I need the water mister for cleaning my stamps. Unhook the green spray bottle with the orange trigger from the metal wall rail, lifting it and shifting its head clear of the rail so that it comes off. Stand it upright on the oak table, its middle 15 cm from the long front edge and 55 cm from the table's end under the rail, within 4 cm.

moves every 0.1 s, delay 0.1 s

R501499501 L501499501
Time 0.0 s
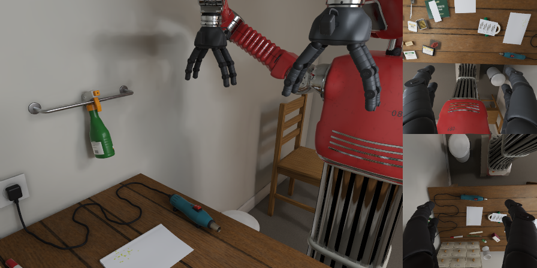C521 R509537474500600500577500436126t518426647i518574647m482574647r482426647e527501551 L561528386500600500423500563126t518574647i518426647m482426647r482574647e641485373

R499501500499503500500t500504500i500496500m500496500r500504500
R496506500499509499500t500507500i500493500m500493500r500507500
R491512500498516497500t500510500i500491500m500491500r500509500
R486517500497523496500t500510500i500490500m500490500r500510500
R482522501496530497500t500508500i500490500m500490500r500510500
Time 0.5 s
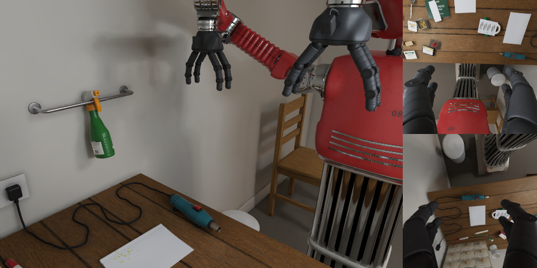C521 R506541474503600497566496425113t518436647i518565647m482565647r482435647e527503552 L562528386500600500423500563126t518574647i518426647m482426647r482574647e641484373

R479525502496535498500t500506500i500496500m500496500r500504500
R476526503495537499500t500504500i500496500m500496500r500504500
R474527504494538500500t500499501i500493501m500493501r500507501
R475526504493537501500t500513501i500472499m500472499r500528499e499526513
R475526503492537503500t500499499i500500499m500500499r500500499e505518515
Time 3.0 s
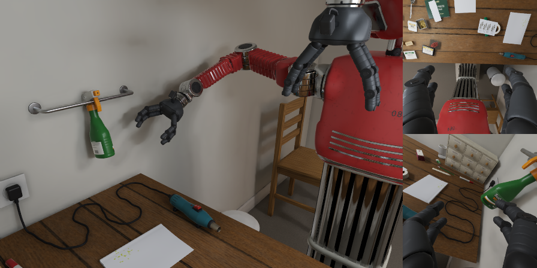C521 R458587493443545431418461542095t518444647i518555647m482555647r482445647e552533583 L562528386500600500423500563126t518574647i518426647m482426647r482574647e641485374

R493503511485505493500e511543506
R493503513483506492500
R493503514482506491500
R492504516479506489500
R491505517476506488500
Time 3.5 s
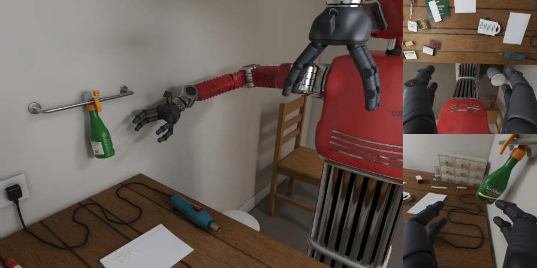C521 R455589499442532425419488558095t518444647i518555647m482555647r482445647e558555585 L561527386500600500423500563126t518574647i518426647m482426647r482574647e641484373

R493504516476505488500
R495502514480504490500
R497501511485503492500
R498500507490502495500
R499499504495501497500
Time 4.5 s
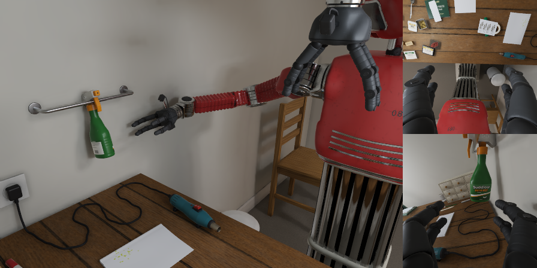C521 R451591506440513421425527561095t518444647i518555647m482555647r482445647e564577581 L561527386500600500423500563126t518574647i518426647m482426647r482574647e641484373

R501498500
hold
R500498501
R500498501
hold
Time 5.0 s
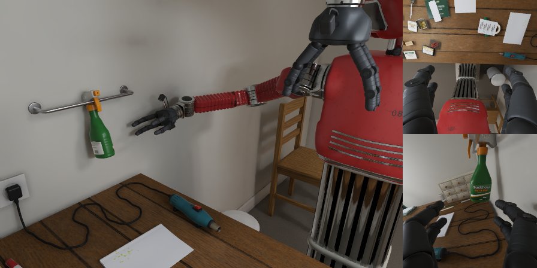C521 R451590507440513421425527561095t518444647i518555647m482555647r482445647e564577581 L561527386500600500423500563126t518574647i518426647m482426647r482574647e641484373

hold
R501498500502501498500
R501496499504501495500
R501494498507502492500
R500494497509503490500
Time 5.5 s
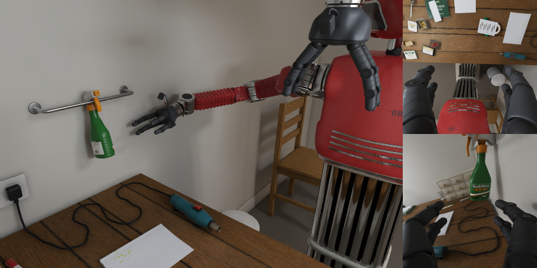C521 R451590506440519422427528563095t518444647i518555647m482555647r482445647e563572582 L561527386500600500423500563126t518574647i518426647m482426647r482574647e641484373

R500494496509503489500
R500494496509503490500
R500495496509503491500
R500495497508503491500
R500495497507503492500
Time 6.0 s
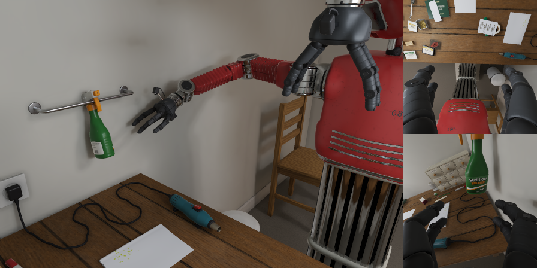C521 R451588505441542431437530571095t518444647i518555647m482555647r482445647e555544585 L561527386500600500423500563126t518574647i518426647m482426647r482574647e641484373

R500495496508504493500
R499495497508504494500
R500496496507504494500
R499497497507504495500
R498497498507505497500
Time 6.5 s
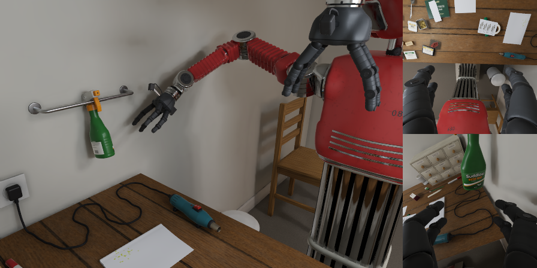C521 R451586503443557441445527579095t518444647i518555647m482555647r482445647e548521579 L561528386500600500423500563126t518574647i518426647m482426647r482574647e641484373

R497497496507505498500
R497498496506505500500
R497500494504505502500
R494502494502505506500
R492505493500504510500
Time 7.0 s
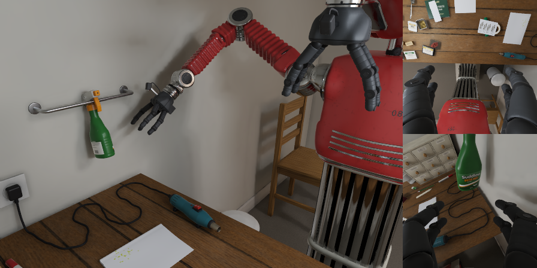C521 R449586500439563452453519586095t518444647i518555647m482555647r482445647e541500565 L561527386500600500423500563126t518574647i518426647m482426647r482574647e641484373

R490508494497503513500
R489510496494501514500e482515494
R488510498491498514500e487531510
R486509499490496513500e490541518
R486508498489494511500
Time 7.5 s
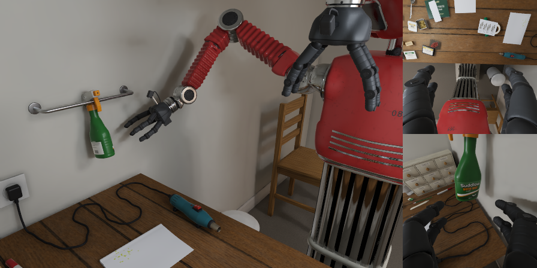C521 R442591498426542448450516585095t518444647i518555647m482555647r482445647e532502558 L561528386500600500423500563126t518574647i518426647m482426647r482574647e641484373

R487506498490493509500
R487506498490492507500
R486504498490491505500
R484502499491489504500
R483500498492488503500
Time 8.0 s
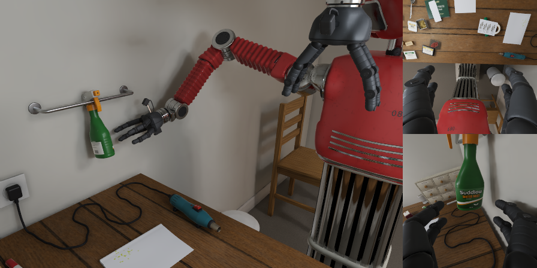C521 R435593496430522432436523573095t518444647i518555647m482555647r482445647e527520563 L561527386500600500423500563126t518574647i518426647m482426647r482574647e641485373

R482500493494490502500
R481500488496492501500
R481500482497496501500
R482502479
R485502479
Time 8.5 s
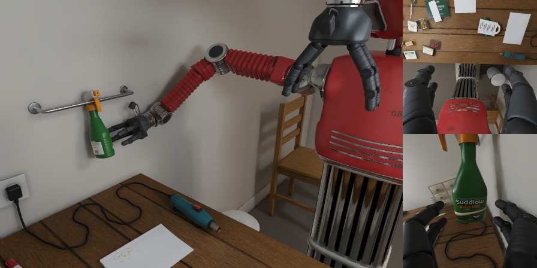C521 R425594489440513421425527561095t518444647i518555647m482555647r482445647e521533559 L561528386500600500423500563126t518574647i518426647m482426647r482574647e641485373

R488501484
R491500489
R494500492
hold
R500499499
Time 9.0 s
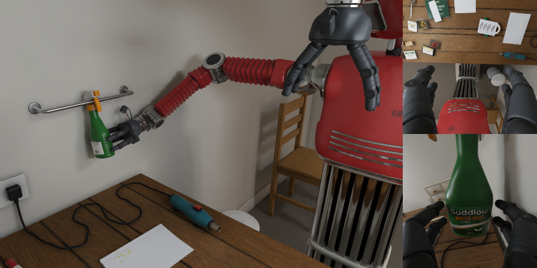C521 R420595482440513421426527561095t518444647i518555647m482555647r482445647e518542556 L561527386500600500423500563126t518574647i518426647m482426647r482574647e641485373

hold
hold
Rt500505500i500497500m500497500r500503500
Rt500507500i500495500m500495500r500505500
Rt500505500
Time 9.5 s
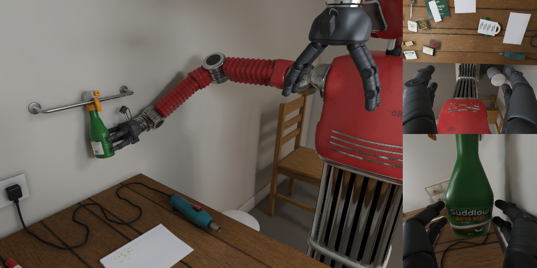C521 R419595482440513421426527561091t518447647i518554647m482554647r482446647e518542556 L561528386500600500423500563126t518574647i518426647m482426647r482574647e641485373

Ri500495500m500495500r500505500
Ri500495500m500495500r500505500
Rt500501500i500495500m500495500r500505500
Rt500502500i500495500m500495500r500505500
Rt500503500i500495500m500495500r500501500
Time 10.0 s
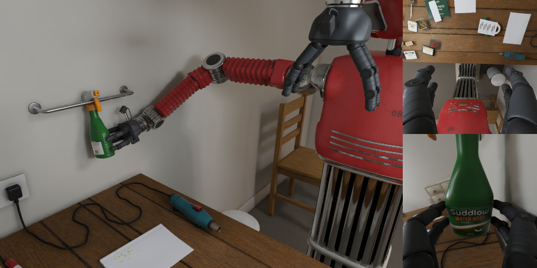C521 R420595482440513421426527561080t518451647i518547647m482547647r482452647e518542556 L561528386500600500423500563126t518574647i518426647m482426647r482574647e641485373

Rt500504500i500501500m500501500r500501500
Ri500501500m500501500r500501500
Rt500505500i500490500m500490500r500510500
Rt500520497i500466494m500466494r500532495
Rt500534492i500448483m500448483r500550485
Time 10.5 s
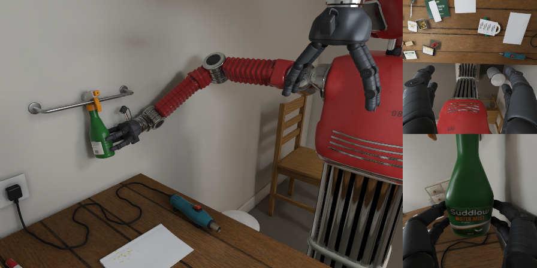C521 R420595482440513421426527561075t518454647i518546647m482546647r482454647e518542556 L561528386500600500423500563126t518574647i518426647m482426647r482574647e641485373

Rt500539489i500444478m500444478r500556479
R502498500500500499500i500445479m500445480r500556480
R504496499499500498500
R507495497496499495500t500538490
R511492494494499493500m500445479
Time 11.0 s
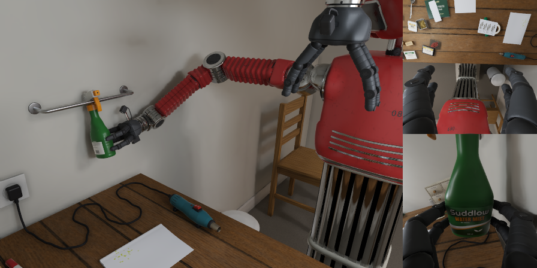C521 R420595482440514421426529561072t518456646i518544646m482544646r482455646e518542556 L561528386500600500423500563126t518574647i518426647m482426647r482574647e641485373

R513490492493499491500
R513489491491500490500
R514489490491500489500
R514490490491500488500
R513489491490500489500
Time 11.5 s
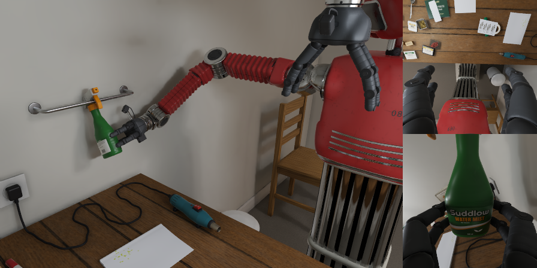C521 R427592477444514419433551555072t518456646i518544646m482544646r482455646e519537557 L561528386500600500423500563126t518574647i518426647m482426647r482574647e641485374

R513489490490500489500
R512488490490500490500
R511487490490501490500
R511487490489502490500
R510486489489502491500
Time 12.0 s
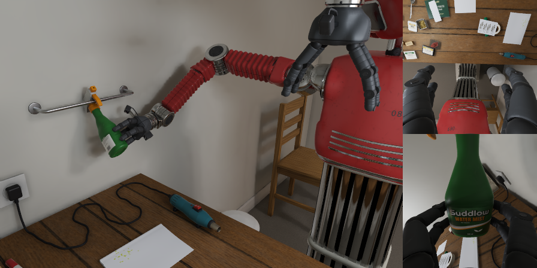C521 R433587471445509417447572544072t519456646i518544646m482544646r482455646e520534558 L561528386500600500423500563126t518574647i518426647m482426647r482574647e641485374

R509486489489503491500
R507485489490504492500
R505485489490504492500
R504484489489505492500
R502484490490506493500
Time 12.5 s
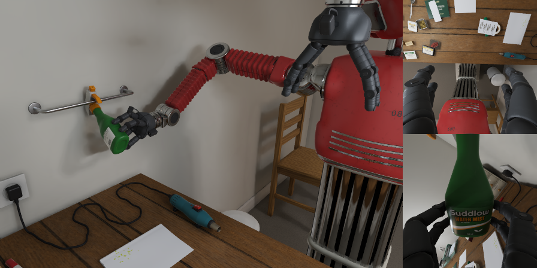C521 R436581465440502420463588530072t519456646i518544646m482544646r482455646e521533559 L561528386500600500423500563126t518574647i518426647m482426647r482574647e641485374

R500484490490507493500
R498483490490508494500
R497484491491509494500
R495486491492509494500
R493486491492511494500
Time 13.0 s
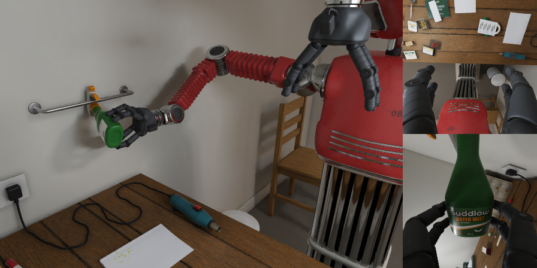C521 R434573460429497430478596518072t519456646i518544646m482544646r482455646e521535559 L561528386500600500423500563126t518574647i518426647m482426647r482574647e641485374

R492487491494512496500
R491490492496513497500
R489492492497514497500
R487493493498514498500
R486494494499514499500
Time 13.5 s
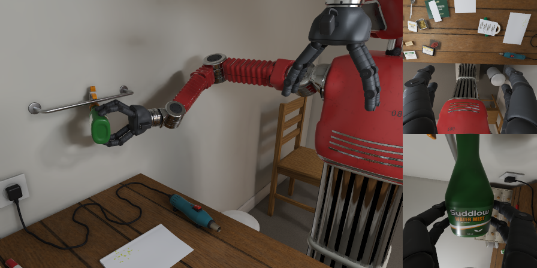C521 R428569456414497448490599511072t519456646i518544646m482544646r482455646e517542555 L561528386500600500423500563126t518574647i518426647m482426647r482574647e641485374

R485496495500515500500
R485497496501515500500
R484496497501515500500
R486494494501512500500e493528476
R492493491501507500500e498535479
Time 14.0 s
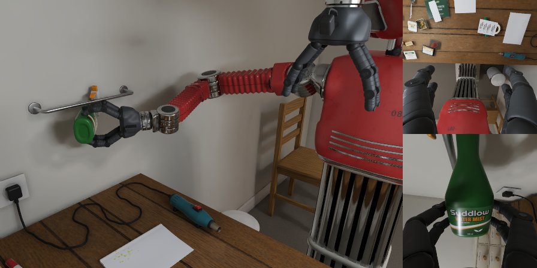C521 R419569455404498473495599513072t519456646i518544646m482544646r482455646e512556545 L561528386500600500423500563126t518574647i518426647m482426647r482574647e641485373

R494497499502506500500e505543484
R494499508502506500500e508540488
R493498509502506500500e505526489
R494496504501506499500e501516486
R492496501502508498500e499515480
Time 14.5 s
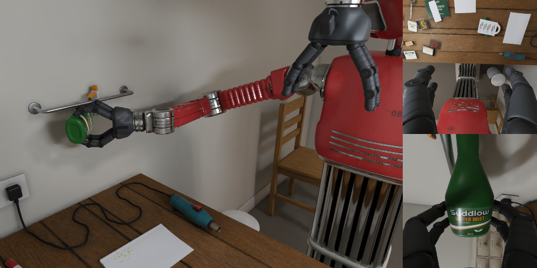C521 R415569455401501484498599515072t519456646i518544646m482544646r482455646e514574537 L561527386500600500423500563126t518574647i518426647m482426647r482574647e641485374

R489497501502510497500e497514474
R489498502502509497500
R493497501502506498500
R497497501502504499500
hold
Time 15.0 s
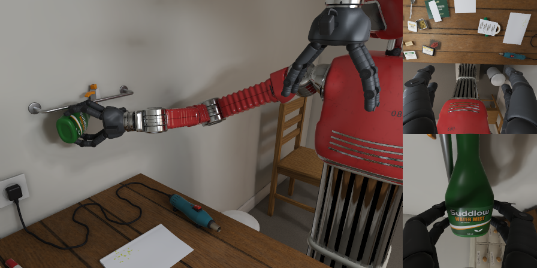C521 R409569456400506498506598517072t519456646i518544646m482544646r482455646e512580526 L561528386500600500423500563126t518574647i518426647m482426647r482574647e641485374

hold
hold
hold
hold
R502496501
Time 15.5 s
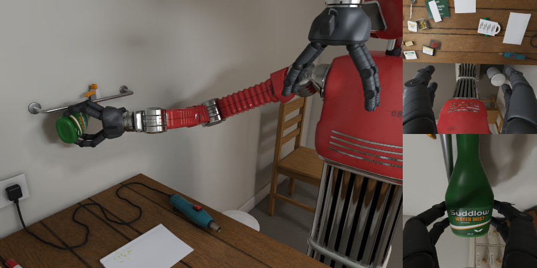C521 R409569456400506499506598517072t519456646i518544646m482544646r482455646e512580525 L561528386500600500423500563126t518574647i518426647m482426647r482574647e641485374

hold
hold
hold
R500498501501502499500
R497499502502503498500
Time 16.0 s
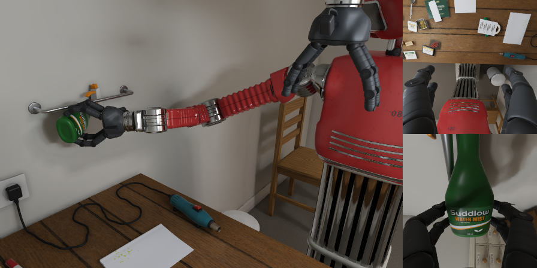C521 R409569456400506499506598517072t519456646i518544646m482544646r482455646e512580525 L561528386500600500423500563126t518574647i518426647m482426647r482574647e641485374

R495501502503505497500
R494503503503506497500e500507483
R494505503503505497500e502510483
R496506502502504498500e503510486
R498508502502503499500e505512489
